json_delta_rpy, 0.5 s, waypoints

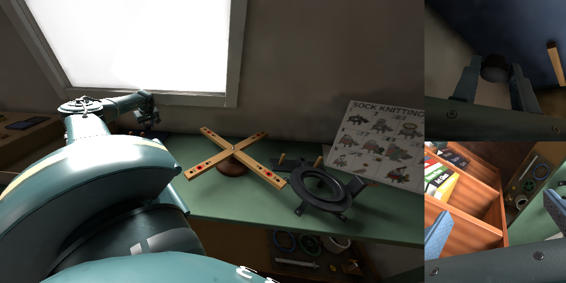R 398 -257 405, 0 0 -100, 0 100 0, 110. L 225 849 76, -2 46 -89, -100 -5 -1, 33. Base. Head 52 36. Camera 83 69 479, 50 64 -59, 79 -61 0

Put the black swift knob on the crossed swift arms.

{"right": {"position": {"x": 0.1, "y": 0.1, "z": 0.0}}, "left": {"position": {"x": 83.3, "y": -174.1, "z": 27.9}, "rotation": {"roll": -0.3, "pitch": 0.6, "yaw": 18.7}, "grip": 0.00}, "base": {"forward": 0.1, "left": 0.1, "turn_left": 0.0}}
